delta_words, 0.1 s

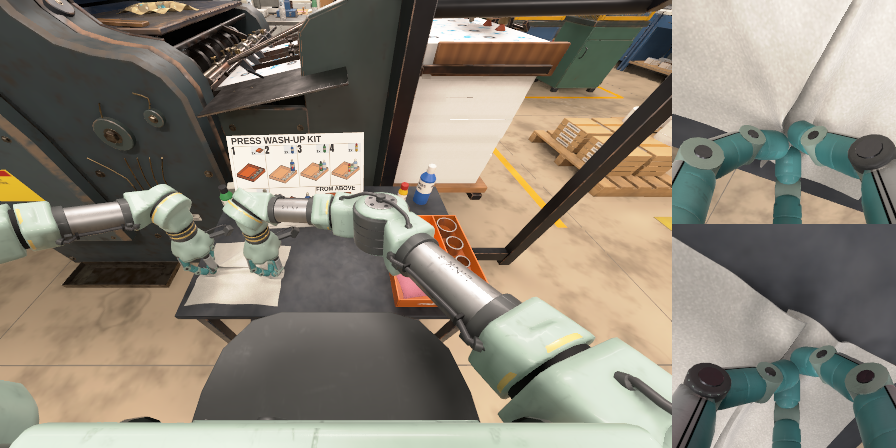R -186 575 336, 1 100 -3, -4 -3 -100, 2, tips 0 2 140, 9 8 148, -10 8 148. L -365 575 341, 0 100 -4, 85 -2 -53, 3, tips 0 12 147, 3 -4 142, -12 -3 147. Base. Head 0 48. Camera 600, 0 75 66, 100 0 0

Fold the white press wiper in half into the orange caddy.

R left 1 up 13 open 1t500506495i499496499m500497499 L right 1 up 12 close 3t500498499i493506494m504498499 B500500500 E500500
